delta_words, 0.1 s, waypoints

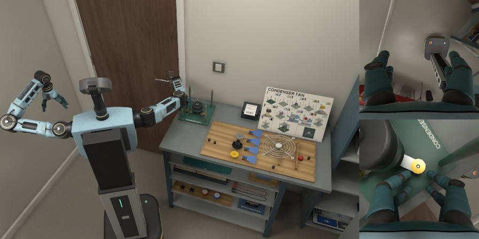R -12 1420 1624, 24 91 -35, -82 0 -57, 29, tips 19 -23 131, 19 22 131, -19 23 131, -19 -22 131. L -818 1143 1361, 0 100 0, 98 0 18, 112, tips 19 66 131, 19 -66 131, -19 -66 131, -19 66 131. Base. Camera 1457, -2 69 73, 100 4 0

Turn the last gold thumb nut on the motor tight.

R left 10 near 2 ccw 1 close 1t500501500i500500500m500499500r500500500 L down 1 tipaway 0r500500500 B500500500
